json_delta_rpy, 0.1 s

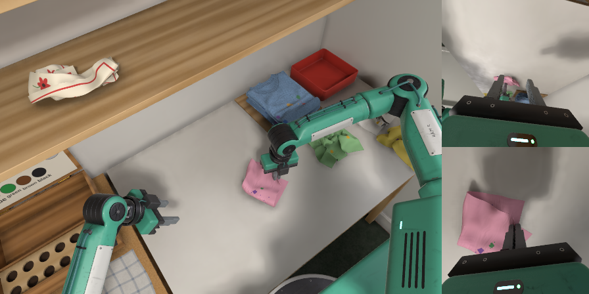R 510 -111 17, 0 1 -100, -31 -95 -1, 3. L 526 263 160, 2 -57 -82, 100 5 -1, 50. Base. Camera 134 279 938, 52 -26 -81, -53 -84 -7

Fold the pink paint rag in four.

{"right": {"position": {"x": -0.4, "y": 0.7, "z": 8.1}, "rotation": {"roll": 0.1, "pitch": -0.1, "yaw": -0.3}, "grip": 0.00}, "left": {"position": {"x": -2.2, "y": -1.5, "z": 1.2}, "rotation": {"roll": -0.5, "pitch": -0.1, "yaw": -0.5}}}
